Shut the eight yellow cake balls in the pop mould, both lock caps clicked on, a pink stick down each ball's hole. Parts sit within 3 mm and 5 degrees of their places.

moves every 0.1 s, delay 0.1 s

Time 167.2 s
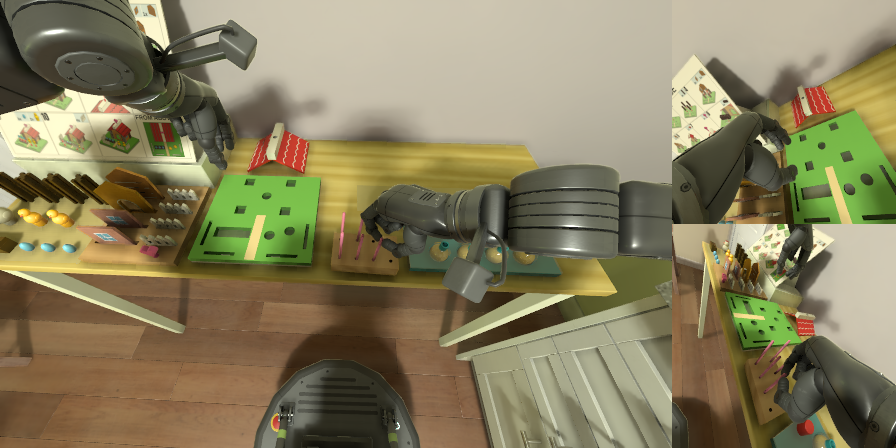C555 R516580298480598505433483572000t517537606i519553608m506544570r490540562l479539556e621544270 L452559328500600500519500402032t515477624i524430625m507430625r490460566l479461559e383522275

Rr500501498
Rm500500498r500501498
Rl500500499
Rm500500499
hold
R500498498t500501499i500499499
Rt501500500i500499500
R500497499t500499500i500501500
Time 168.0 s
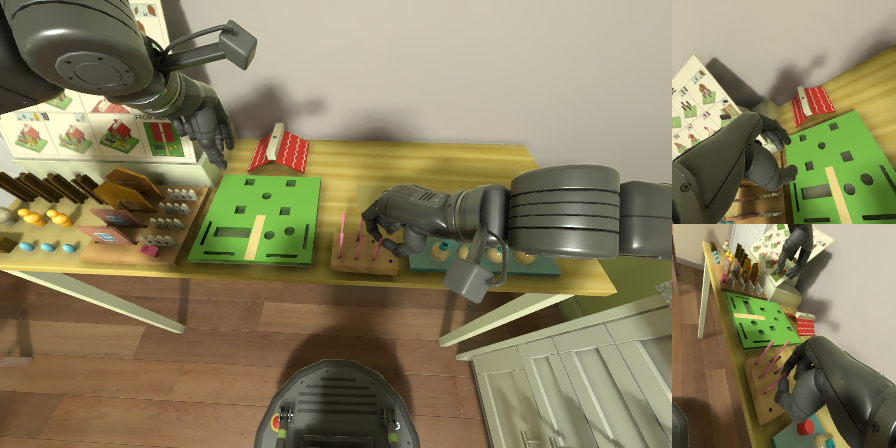C555 R516580298480598505433483572000t517537606i519553608m506544568r490541560l478540555e621544270 L452559328500600500519500402032t515477624i524430625m507430625r490460566l479461559e383522275

Rt500498500i500502500
R500497499t500497500i500503500
Rt500497500i500503500
R501495498t500496500i499507500m500500502r500500502l500500502
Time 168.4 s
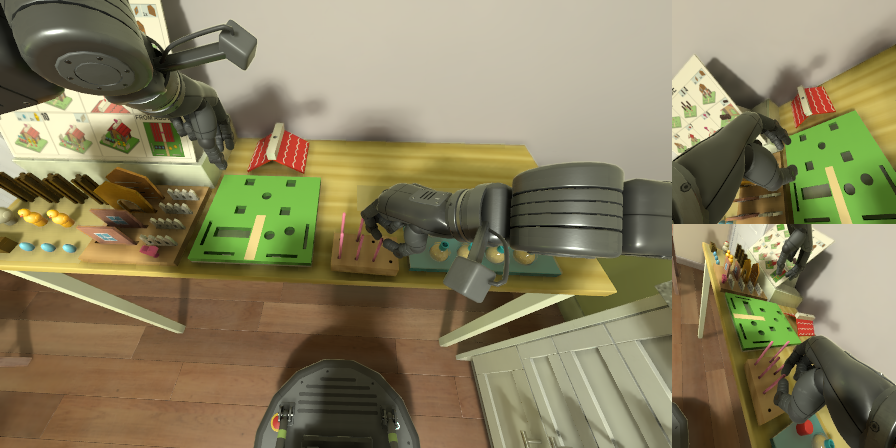C555 R516579298480598505433483572001t517534606i519556608m506544568r490541560l478540555e621543270 L452559328500600500519500402032t515477624i524430625m507430625r490460566l479461559e383522275

R502491497t500498501m500500505l500499503
R502487497m500500505l501499504
R502486496m500500502r500500502
R502489497m500500502r500500502
